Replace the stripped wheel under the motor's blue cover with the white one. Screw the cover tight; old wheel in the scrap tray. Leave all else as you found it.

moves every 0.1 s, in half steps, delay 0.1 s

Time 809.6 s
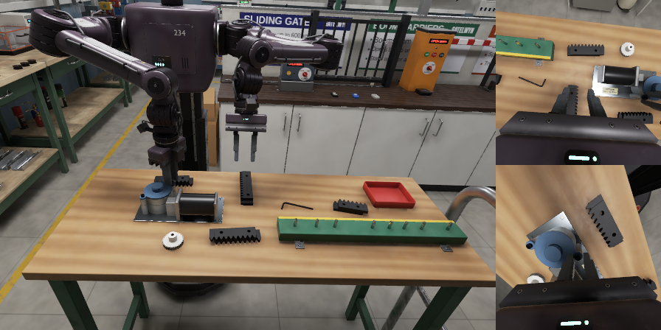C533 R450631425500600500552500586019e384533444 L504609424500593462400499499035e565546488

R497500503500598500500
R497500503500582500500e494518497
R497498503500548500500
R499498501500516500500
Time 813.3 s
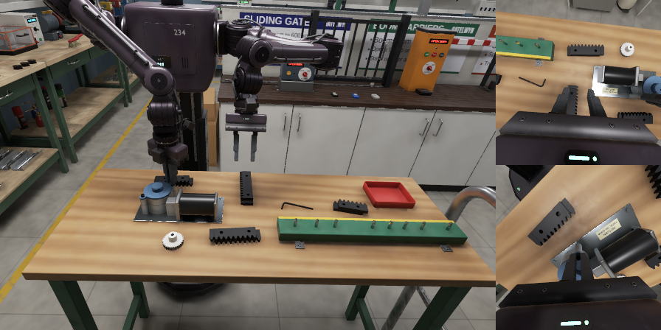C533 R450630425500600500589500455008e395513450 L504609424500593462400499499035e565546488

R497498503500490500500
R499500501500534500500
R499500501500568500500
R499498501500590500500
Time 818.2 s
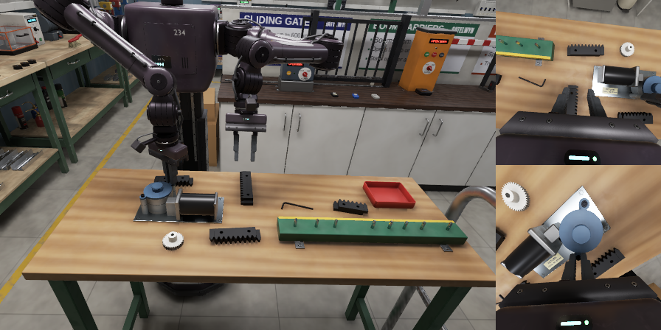C533 R450630425501600500407501538009e393515449 L504609424500593462400499499035e565546488

R497498503499392501500e510496504
R497498503499390501500e506502500
R497498503500390500500e504502498
R497498503500392500500e501502499
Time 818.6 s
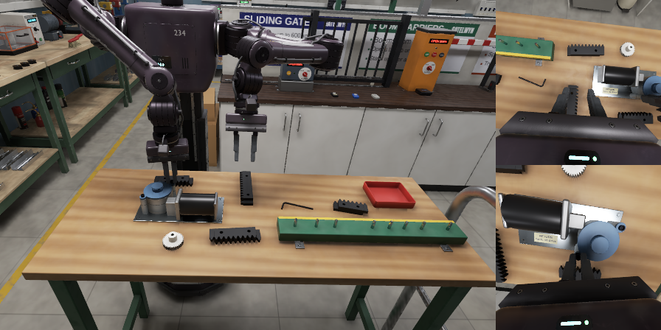C533 R450630425500600499410500457009e394514450 L504609423500593462400499499035e565546488

R497498503500392500500e501504499
R497498503500390500500e503502500
R497498503500390500500e503502500
R497498503500392500500e503504500
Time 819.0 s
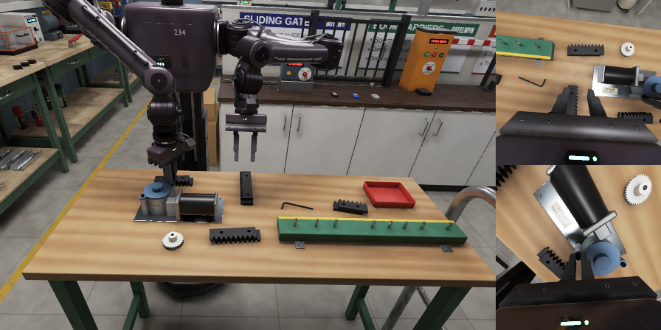C533 R450630425500600499471500404009e394514450 L504609424500593462400499499035e565546488

R497498503500392500500e501504499
R497498503500390500500e504504498
R497498503500390500500e506502500
R497498503499392501510e504504498
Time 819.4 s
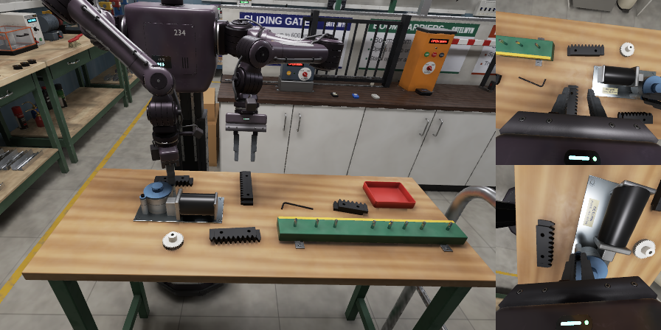C533 R450630425501600500551500414009e394514450 L504609423500593462400499499035e565546488

R497498503499402501500
R497498503500418500500
R497498503500452500500
R500496503500490500500
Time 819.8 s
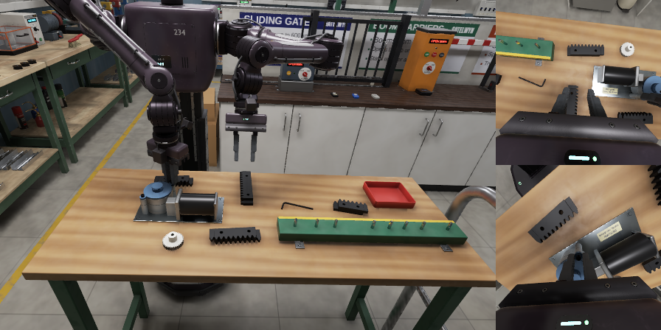C533 R450630425500600500594500465019e396512451 L504609424500593462400499499035e565546488

R499498501500532500500
R497498500500568500500
R499500501500592500500
R499500501500604500500
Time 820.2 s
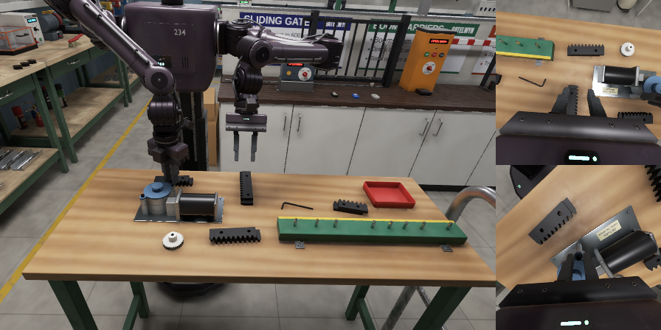C533 R450630425500600500577500436019e393515449 L504609424500593462400499499035e565546488

R499498501499608499500
R499498501499608499500
R497498503500608500500
R497498503501610499500
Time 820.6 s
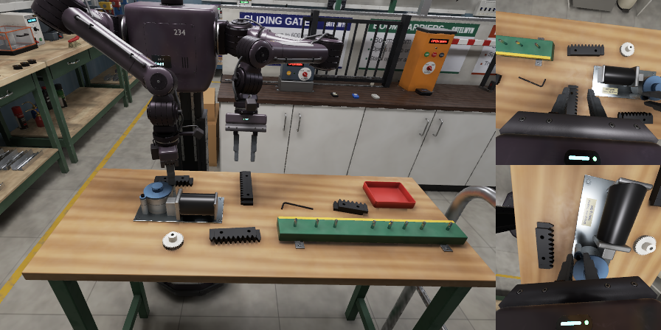C533 R451630425500600499506499400019e389523446 L504609424500593462400499499035e565546488

R497500503500610500500
R497500503500610500500
R500498503500608500500
R499498501500608500500
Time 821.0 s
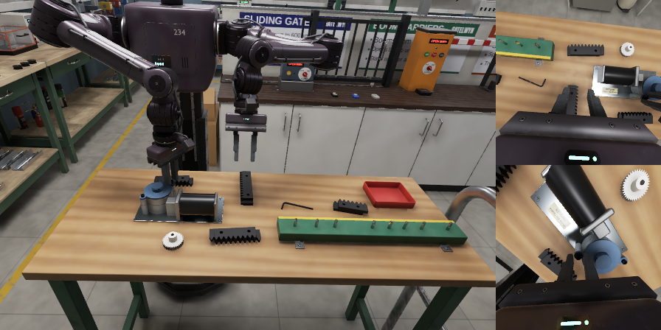C533 R450630425500600500430500428019e385531444 L504609424500593462400499499035e565546488

R499500501499610499500e494520497
R497500503499610499500e500504500
R497498503500608500500
R497498503500610500500e504508498
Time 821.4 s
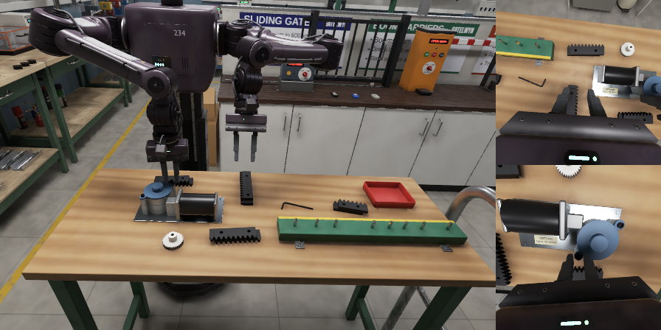C533 R451630425500600499400500493019e384533444 L504609424500593462400499499035e565546488

R499500501501610499500e507492501
R499498501500608500500e503496500
R497498503500608500500e506502500
R497498503500610500500e503502500
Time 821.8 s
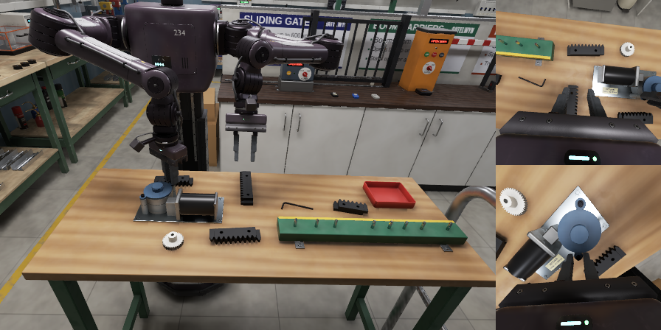C533 R451630425500600500435500576019e384533444 L504609424500593462400499499035e565546488

R497498503500610500500e503502500
R499498501501608499500e503502500
R499500501501608499500e503500500
R497500503500610500500e501508499
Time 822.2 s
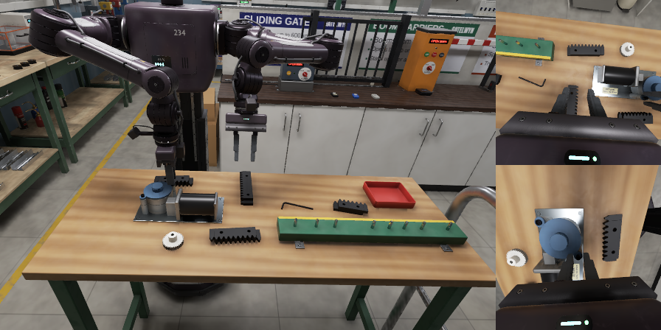C533 R451630425500600500502500600019e384533444 L504609424500593462400499499035e565546488

R497498503500610500500e503502500
R499498501500608500481
R499498501500598500500e503502500
R497500503500582500500
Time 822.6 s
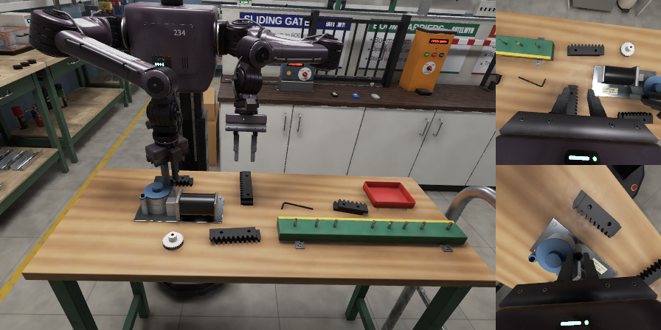C533 R451630425500600500575500566019e384535444 L504609424500593462400499499035e565546488

R497498503500548500500e503502500
hold
hold
hold
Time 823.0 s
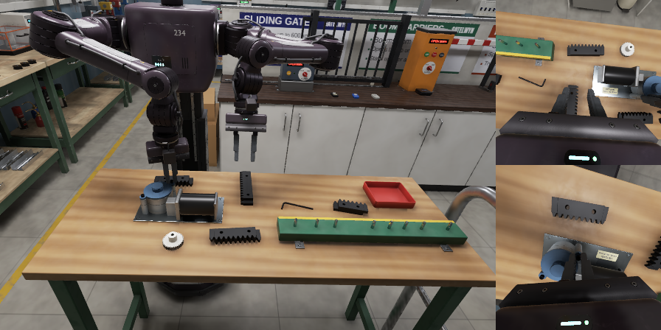C533 R450630425500600500595500532009e384534444 L504609424500593462400499499035e565546488

hold
hold
R499498501499466499500
R499498501499430499500
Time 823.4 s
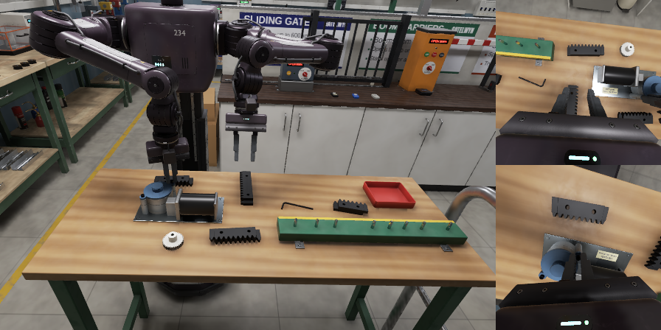C533 R450630425500600500595500532009e384534444 L504609424500593462400499499035e565546488

R499498501500408500500e513474504
R499498501499396501500
R499498501499392501500
R499498501500392500500e517468508
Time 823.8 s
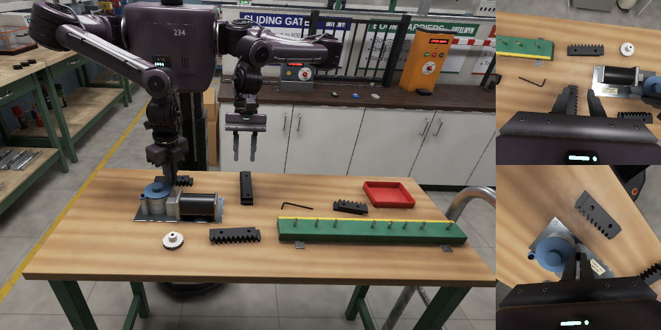C533 R450630425500600500555500583009e385529444 L504609424500593462400499499035e565546488

R497498503500390500500
R497498503499390499500
R497500503500392500500e520468511
R497500503499392501500
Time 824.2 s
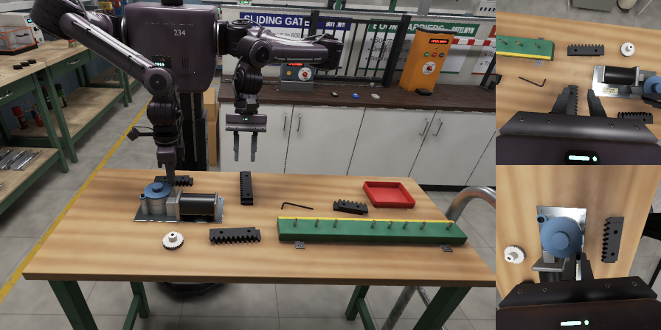C533 R451630425501600500466500594008e390520447 L504609424500593462400499499035e565546488

R497500503497390500500
R497500503500390500500e526468516
R497500503500392500500e520482511
R497500503499392501500e507498501
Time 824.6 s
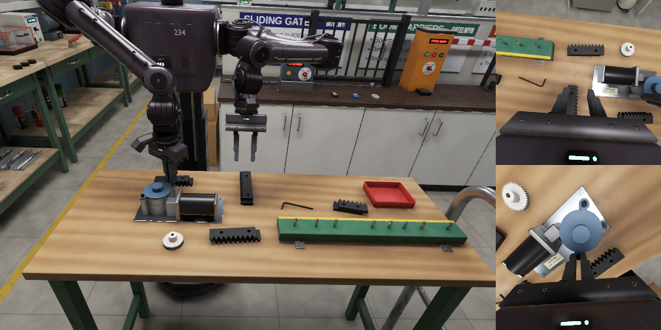C533 R450630425500600500407500538008e394514450 L504609424500593462400499499035e565546488

R497500503500390500500e504504498
R497500503500392500500e503502500
R497500503500392500500e501506499
R499500501500390500500e501504499
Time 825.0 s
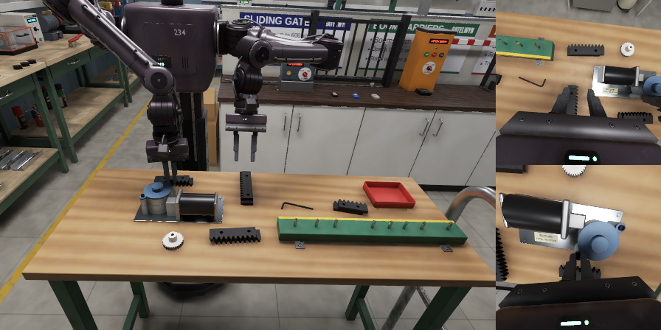C533 R450630425500600500410500457008e394514450 L504609424500593462400499499035e565546488

R499500501500390500500e506502500
R499500501500390500500e506502500
R497500503500392500500e500506497
R497500503500392500500e500506497
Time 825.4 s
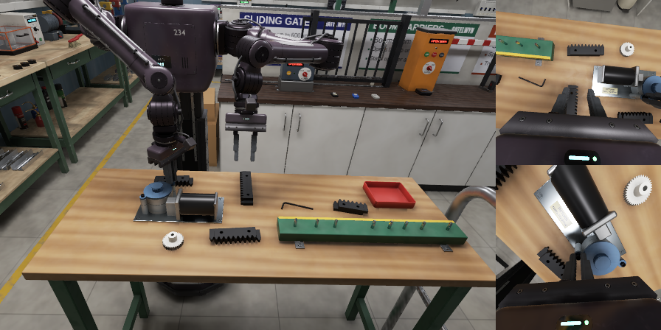C533 R450630425500600500471500404008e394514450 L504609424500593462400499499035e565546488

R499500501500392500500e503502500
R499500501500390500500e503502500
R497500503500390500500e501506499
R497500503500394500500
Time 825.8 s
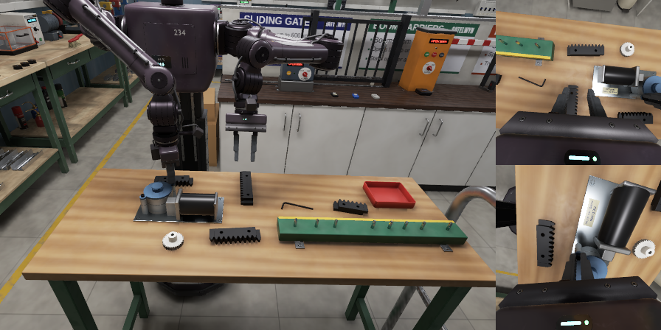C533 R451630425500600500542500409008e395514450 L504609424500593462400499499035e565546488

R497500503500402500500
R499500501499418499500
R499500501499452499500
hold
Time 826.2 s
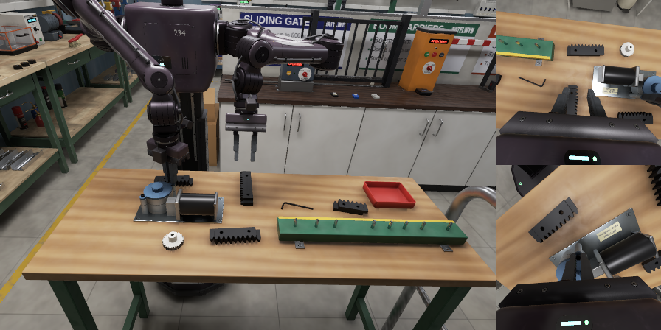C533 R451630425501600500592499461008e397510452 L504609424500593462400499499035e565546488

hold
R497500503500500500511
hold
hold
hold
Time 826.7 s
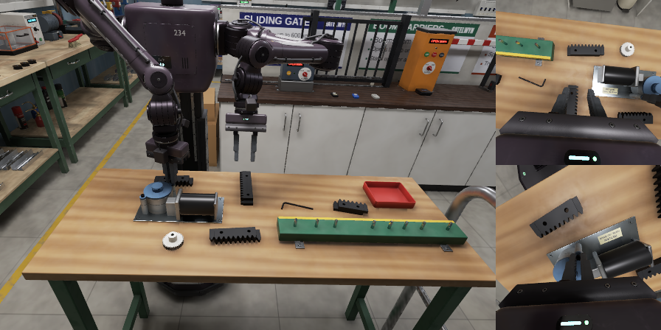C533 R451630425501600500595499468008e398510452 L504609424500593462400499499035e565546488

hold
hold
R499496501
R499492501
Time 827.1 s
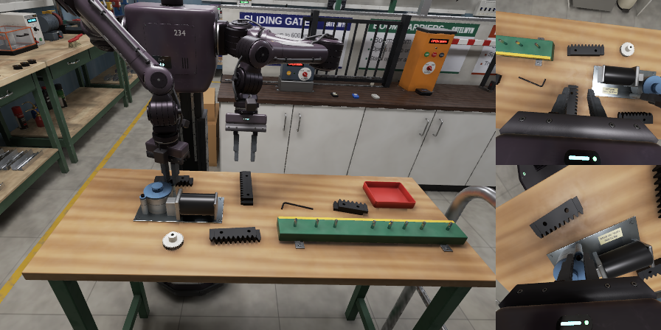C533 R450630425501600500595499467019e398510452 L504609424500593462400499499035e565546488

R499486501500502500500
R497480500500512500500
R496476499500526500500
R493478499500548500500
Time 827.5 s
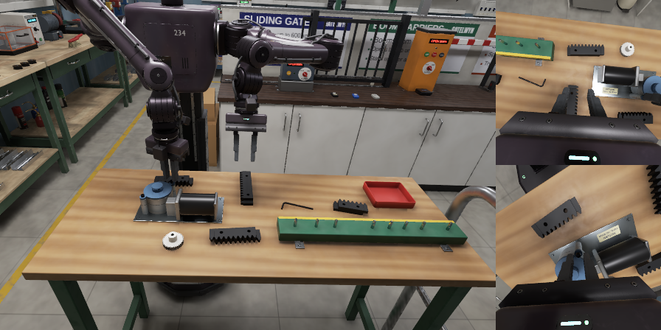C533 R450627425500600500592500461019e397509453 L504609424500593462400499499035e565546488

R490484496500568500500
R490490493500584500500
R488496492500596500500
R488498492500602500500
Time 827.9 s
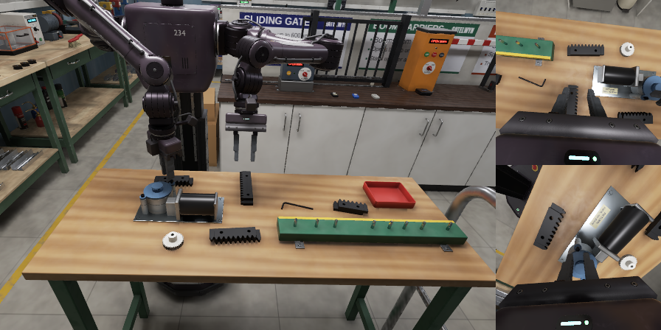C533 R449624423500600500558500418019e392510451 L504609424500593462400499499035e565546488

R488498492500604500500
R488498492500604500500
R488500492499604499500
R487500493499604499500
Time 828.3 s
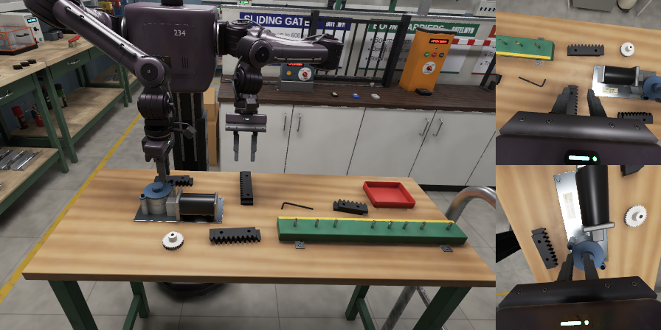C533 R447624421500600500482500402019e386517448 L504609424500593462400499499035e565546488

R486498492500604500500
R488498492500604500500
R488498492500604500500
R488498492500602500500e488522495
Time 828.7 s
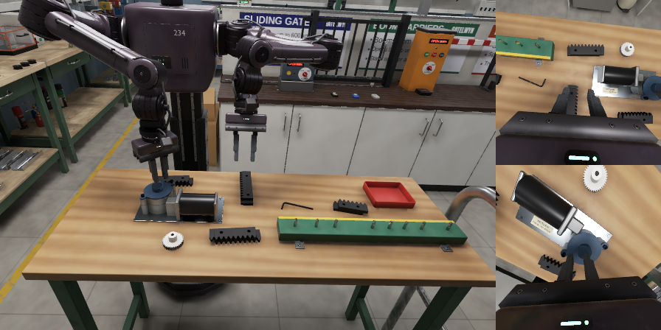C533 R444624419500600500412500452019e380526445 L504609424500593462400499499035e565546488

R488498492500604500500
R488500492500604500500e490522496
R488500492500604500500e493508499
R488498492500604500500e497500500
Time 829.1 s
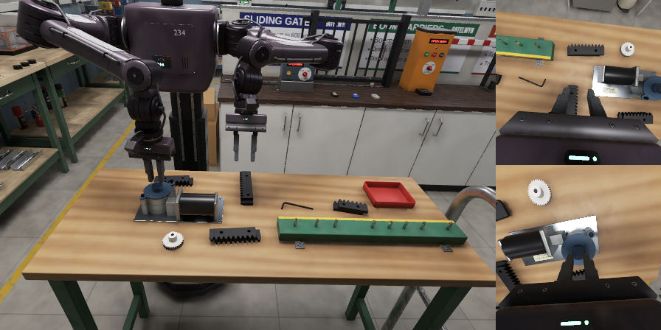C533 R442624416500600500404500529019e378529445 L504609424500593462400499499035e565546488

R488496492500604500500e497500500
R487498493500604500500e497502500
R487500493500604500500e497502500
R488498492500604500500e497502500
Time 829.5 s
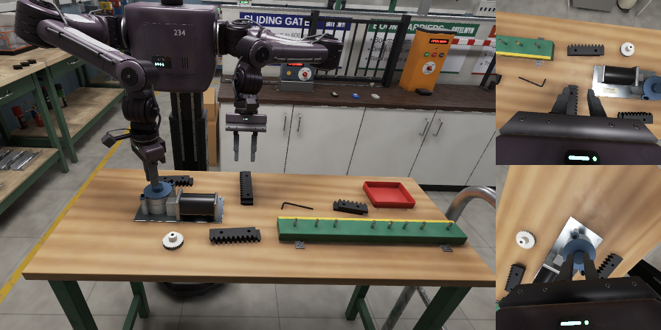C533 R439624414500600500454500589019e376529445 L504609424500593462400499499035e565546488

R488498492500604500500e500500500
R488498492500604500500e499506499
R487498491500604500500e497500500
R488500492500604500500e497502500
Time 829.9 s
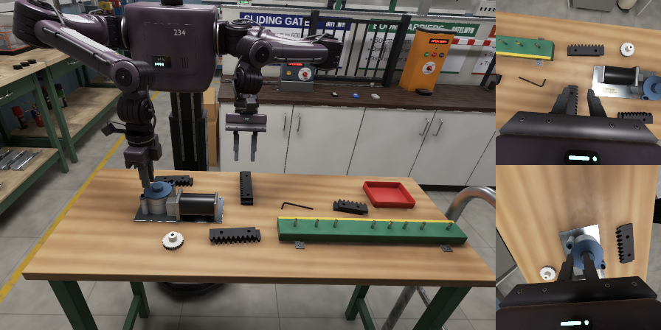C533 R438624412500600500521500598019e376529445 L504609424500593462400499499035e565546488

R488498492500604500500e500502500
R487498493500602500500e497504500
R488498492500600500500e500500500
R491504495500586500500e499508499
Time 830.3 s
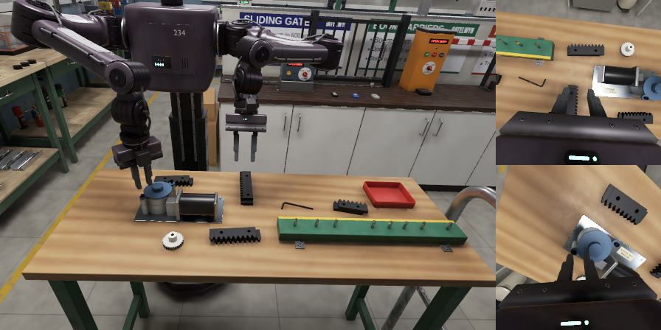C533 R435624410500600500589500546019e374529445 L504609424500593462400499499035e565546488

R491508495499570499500e497518497
R491516498500548500500e497520497
R494522500500528500500
R499522501500512500500
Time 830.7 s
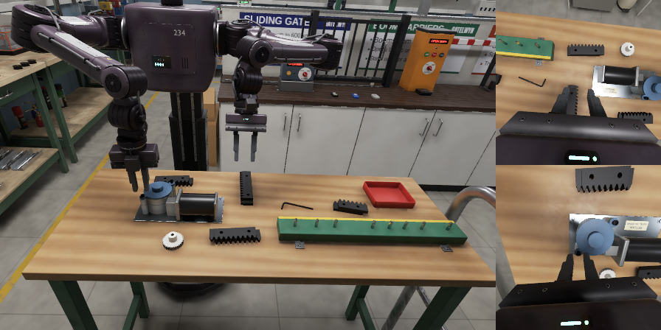C533 R434627408500600500600500509019e374533445 L504609424500593462400499499035e565546489

R499520501
R497516503
R497510503499500499481
hold
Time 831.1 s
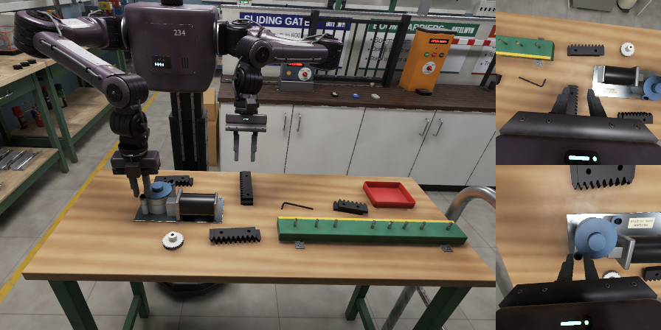C533 R434631408500600500600500507019e374535444 L504609424500593462400499499035e565546489

hold
R499498501500500500500
hold
hold
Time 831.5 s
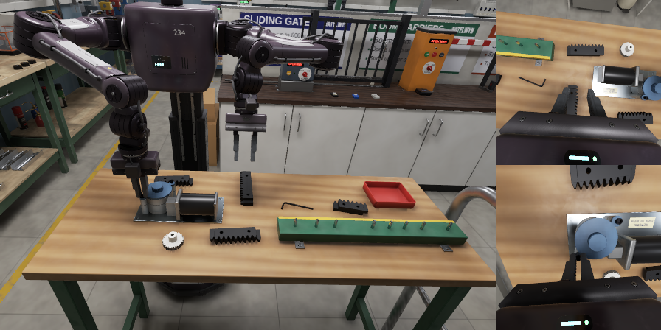C533 R434631408500600499600500507008e374535444 L504609424500593462400499499035e565546489

hold
hold
R499498501500466500500
R499498501500428500500
R499498501500406500500e514472502
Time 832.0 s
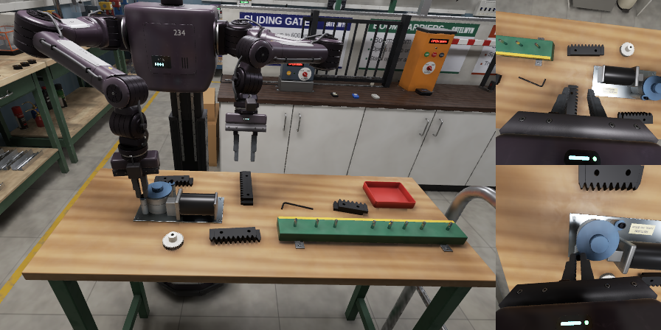C533 R434631408500600500594500533008e375534444 L504609424500593462400499499035e565546489

R499498501500396500500
R499498501497392500500
R500498503497392500500e516474504
R500498503500392500500
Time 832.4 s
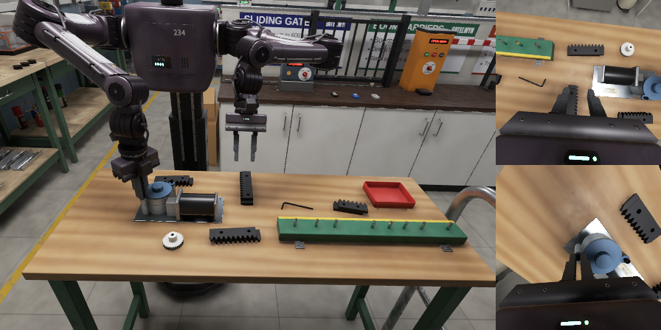C533 R434631408500600499542500591008e377527445 L504609424500593462400499499035e565546489

R500498503500390500500e524470506
R499498504500390500500e517478505
R499498504500392500500e510492501
R499498504500392500500e503500500
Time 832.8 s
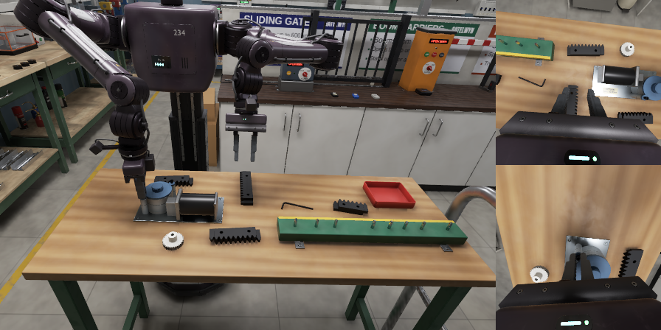C533 R434631408500600500461500592008e380522446 L504609423500593462400499499035e565546489

R499498504499390499500e501506499
R499498504499390499500e501506499
R499498504500392500500e506500500
R499498504500392500500e507502498
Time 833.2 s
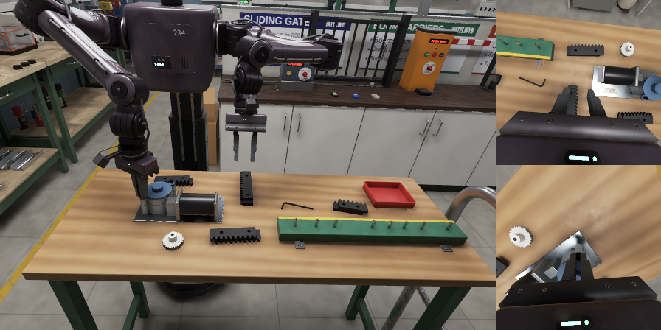C533 R434631408500600500406500533008e380522446 L504609423500593462400499499035e565546489

R499498504500390500500e503508497
R499498504500390500500e504504498
R499498504500392500500e506500500
R499498504500392500500e501506499
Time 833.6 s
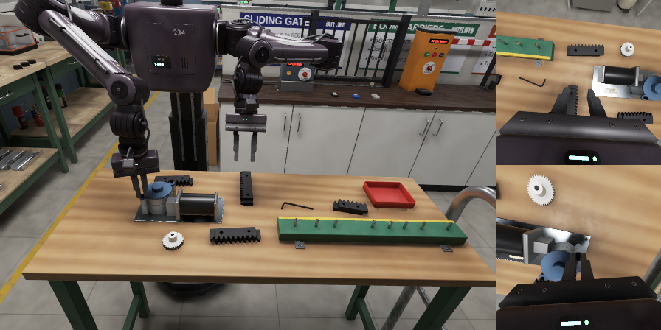C533 R434631408500600499412500452008e381522446 L504609423500593462400499499035e565546489

R499498504500392500500e500510497
R499498504500392500500e501504499
R497498503500390500500e504504498
R497498503500390500500e506502500
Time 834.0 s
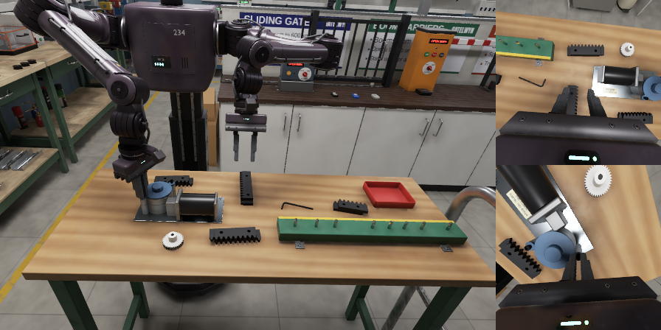C533 R434631408500600499476499403008e380522446 L504609423500593462400499499035e565546489

R497498503500392500500e506500500
R497498503500390500500e506500500
R497498503500392500511
R497498503500402500500
